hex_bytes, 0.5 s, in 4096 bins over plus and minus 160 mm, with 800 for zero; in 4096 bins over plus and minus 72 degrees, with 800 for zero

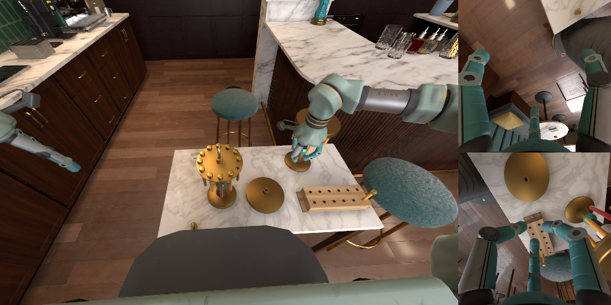R 247 466 379, 0 100 0, 74 0 67, 28, tips 0 -22 146, 19 11 147, -19 11 147. L -416 298 207, 0 100 0, 100 0 6, 142, tips 0 82 147, 71 -41 147, -71 -41 147. Base. Camera 759, 0 76 64, 100 0 0

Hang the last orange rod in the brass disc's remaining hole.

3ADB89A188048027FFCCF8008008008008008008008008008018057FF800800800000800800800800800800800800800800800800
